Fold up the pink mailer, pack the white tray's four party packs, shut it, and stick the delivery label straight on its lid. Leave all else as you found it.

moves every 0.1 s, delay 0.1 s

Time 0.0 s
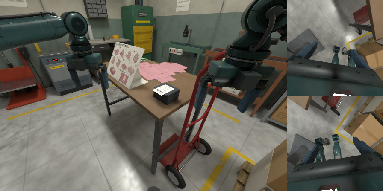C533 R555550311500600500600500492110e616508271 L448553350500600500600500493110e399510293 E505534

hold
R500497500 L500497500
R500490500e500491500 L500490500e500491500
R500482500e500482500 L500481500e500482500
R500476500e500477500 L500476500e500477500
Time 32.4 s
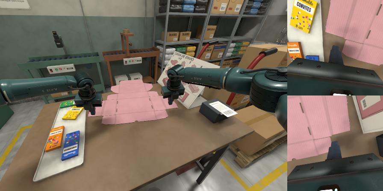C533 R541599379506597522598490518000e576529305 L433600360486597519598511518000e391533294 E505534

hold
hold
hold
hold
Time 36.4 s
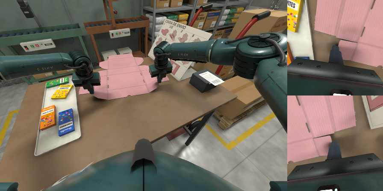C545 R525602381506597524596488524000e568528314 L431601358484597518596512525000e391532293 E500546

hold
R495502497 L505501500
R497502493 L506500497500501498500
R500502487499501501500 L508500492500502498500
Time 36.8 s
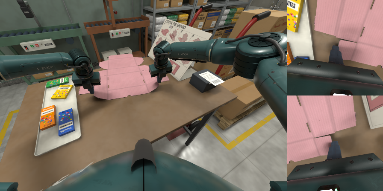C545 R525602381506597524596488524000e568528314 L431601358484597518596512525000e391532293 E500546

R503501479499502501500 L510500487
R506501473499502502500 L512501482500503499500
R508502468499502502500e524485492 L514501479500504499500
R509502465499503501500e523485491 L515500477500504498500
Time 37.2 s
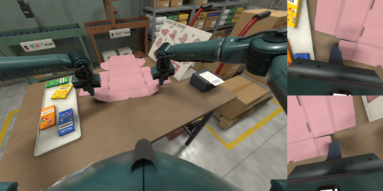C545 R528602373507597524597488521000e577523311 L434601352484597518597512522000e389531291 E500546

R509501464499503501500 L515500476500503498500
R510502464499503501500 L516500476500503498500e497495496
R511501464498503501500 L516500476499504499500e496496496
R510502464498503501500 L515501475499504499500e497500497
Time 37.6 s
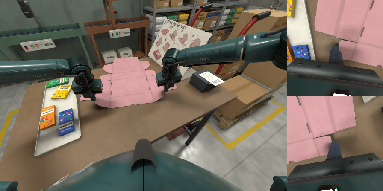C545 R533602359508597524598488516000e587518307 L438600342485597519598511518000e387530289 E500546

R510501465499503501500 L514501476499504498500e496500496
R511501464499503501500 L515501476500504498500
R511501464499503501500 L515500476500504498500
R511501465499503501500 L515500475499503499500
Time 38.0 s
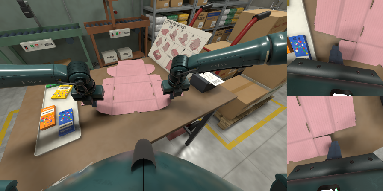C545 R539602344509597523599488512000e595515302 L443601333486597520599511513000e386530287 E500546

R511501465499503501500 L514500476499503499500
R511501465499503501500 L515500476500504499500
R511501464499503501500 L514500476500504499500
R511501465499503501500 L514500476500503499500
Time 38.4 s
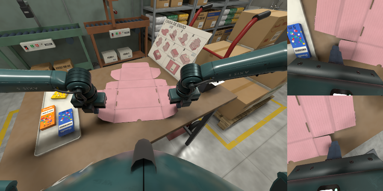C545 R544602330509597522599489507000e603515297 L448600323487597520599511508000e386530288 E500546

R510501468499503501500e520509487 L513500478500503499500
R509500472e517511488 L512500480499503499500
R507501477500502500500 L510501484499503499500
R504500483500502500500 L508501489
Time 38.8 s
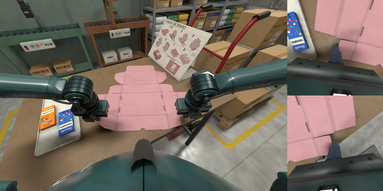C545 R549602318510597521599489504000e610517292 L452600314488597521599511504000e387531289 E500546

R501500491 L505500494
R500500497 L503500497
hold
hold
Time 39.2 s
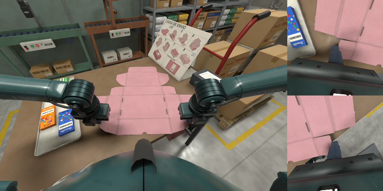C545 R550602315511597521599489502000e611517291 L454600312488597521599511503000e387531289 E500546

R495496501500499503500 L505498501500500497500
R494494503500499504500 L505496502500500495500
R503498503499500506500 L496500502499500493500
R514507503497500508500e528517475 L485508501498500492500
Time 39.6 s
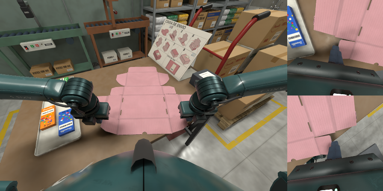C545 R549601315506598521600493503000e613518289 L454600313494598520600506503000e385531287 E500546

R517517501495500510500e530527472 L483517500496500490500
R511523500495500512500e522525477 L490522499495500489500
R502521501495500512500 L498521500495500488500
R496514501494499511500 L504515500495500488500
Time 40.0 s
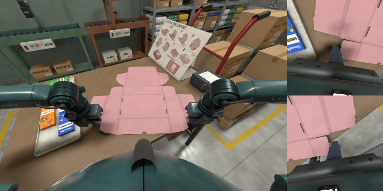C545 R554609316490599513600509503000e623527280 L449608313509599514600491503000e377536276 E500546

R492506500495499508500 L508506500496500492500
R491500500497500504500 L509500500497501496500
R492495499498500502500 L508495500498501498500
R494492500498500500500 L505492500498501499500
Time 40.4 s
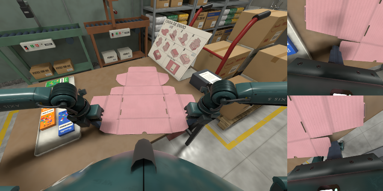C545 R551610316483598508599517503000e623528280 L452609313517598509598483503000e377537276 E500546

R494489500498499498500 L506488500498501501500
R493488500498499496500 L508488500497500504500e510490515
R490488500498500495500 L510488501497500505500
R488489499497500494500 L512490501497501506500
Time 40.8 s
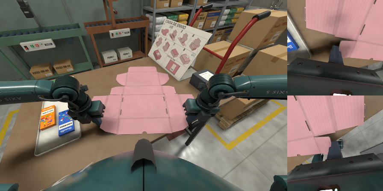C545 R549605316489599505599511503000e619525284 L454603313512599505599488504000e380533281 E500546

R485491499497500494500 L515491501498501506500
R482492499498499494500 L518492501498500506500
R479494499498500495500 L521493501497500505500
R477497499497500496500e474489522 L523497501497500504500
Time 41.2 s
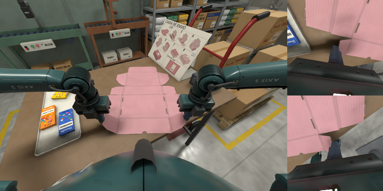C545 R544600316498600502600502503000e611520292 L460599313502600501600498504000e388530290 E500546

R478497500 L522497501
R478494499 L521494501
R478496499500500502500 L521496501500500498500
R479499499500500505500 L521499501500500496500
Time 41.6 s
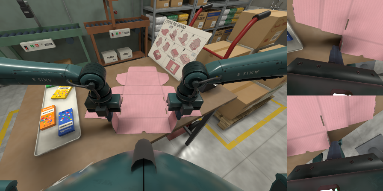C545 R536598315500600500600500503000e604518297 L468597313500600500600500504000e394529296 E500546

R480503499500500507500 L520503501500500493500
R481507499500500509500 L520507500501500491500
R483512500500500510500 L517511500501500490500
R486515500500500510500 L514514500500500490500e496509498
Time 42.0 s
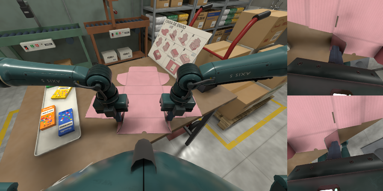C545 R526601315488599500599512503000e602522300 L477600314512599501599488504000e397532298 E500546

R489517500500500510500e502509500 L511517500500500490500e495512497
R491519500500500509500e505515499 L509519500500500491500
R494517500500500506500 L506517500
R496514500 L504514500500500498500
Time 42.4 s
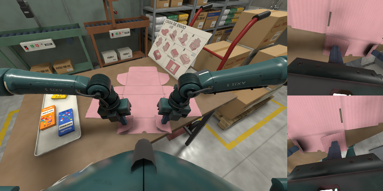C545 R522608315476597499597524503000e604527300 L481607314524597501597476504000e396537297 E500546

R497510500 L503511500
R498509500 L501509500
R498509500 L501509500
hold
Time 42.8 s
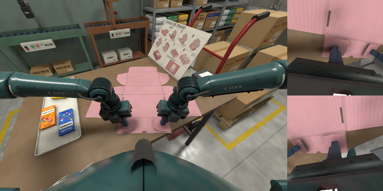C545 R522609315476597500597524503000e603528301 L481608314524597501597476503000e396538298 E500546

R498509500
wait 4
R498508500 L501508500
R500502500 L499502500
R502495500499500499500 L497495500
R507484500500500496500 L493484500500500504500
R511474500501500492500 L488474500500500508500
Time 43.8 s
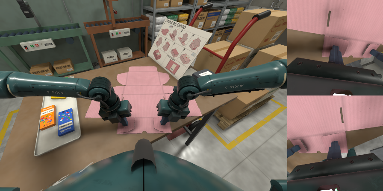C545 R523607315477597499597523503000e603526299 L480606314524597501597476504000e395536297 E500546

R518471500500500489500 L483470499500500511500
R522472501500500487500 L477472499500500513500
R525474501500500488500e500477493 L475475500500500513500
R526478502500500490500 L474478502499500511500
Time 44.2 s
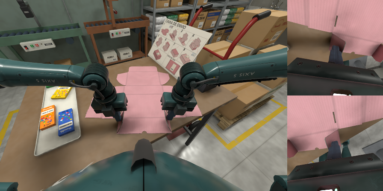C545 R531596315493600500600507503000e604517297 L472595313508600501600492504000e395528296 E500546

R534486511500500493500 L466486510499500507500e486488486
R540495524500500495500 L459495521500500504500
R534503537500500497500 L464503535500500503500
R522508547500500497500 L474509545499500503500
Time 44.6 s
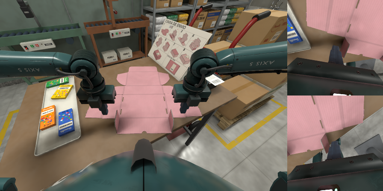C545 R545591322502600500600498503000e609517292 L458590319499600500600501504000e389526291 E500546

R513512552500500497500e484506516 L483513551500500503500
R508513553500500497500e478506520 L488514553500500503500
R506513554501500497500e476510521 L490514553501500503500
R506513554e473511522 L491514553501500503500
